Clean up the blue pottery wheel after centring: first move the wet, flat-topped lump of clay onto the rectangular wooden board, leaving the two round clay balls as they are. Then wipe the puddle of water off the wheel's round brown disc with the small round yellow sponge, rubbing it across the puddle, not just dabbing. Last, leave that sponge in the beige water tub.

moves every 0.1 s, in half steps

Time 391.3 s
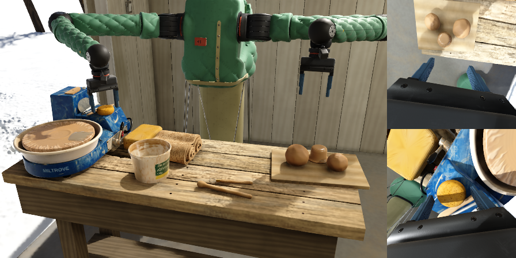C524 R406623596500600500417500445088e339548702 L603600557492598481407500537079e700556654

hold
hold
R499496503500500500465
hold
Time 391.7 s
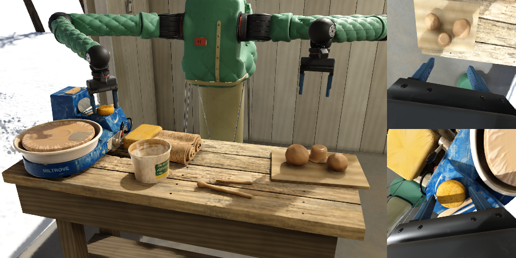C524 R406623596500600500417500445069e338549702 L603600557492598481407500537079e700556654

hold
R498498501
hold
hold
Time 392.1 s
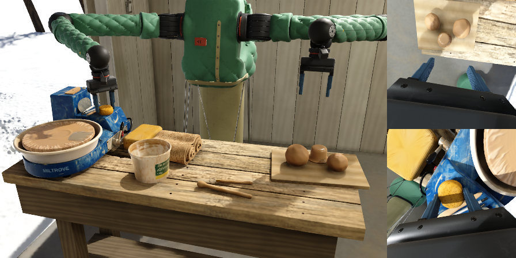C524 R406623596500600500417500445054e339549702 L603600557492598481407500537079e700556654

hold
R499478503
R497458499
R489444483
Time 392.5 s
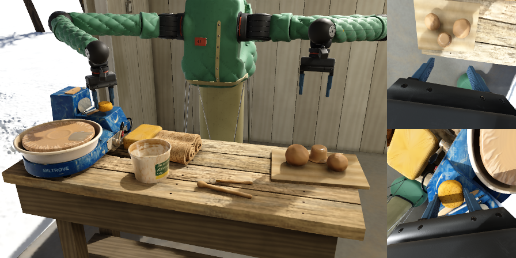C524 R406617595500600500417500445054e339548702 L603600557492598481407500537079e700556654

R478442462500502500500e513478472
R467462438e520486456
R460488423e525498443
R456502417e528506439
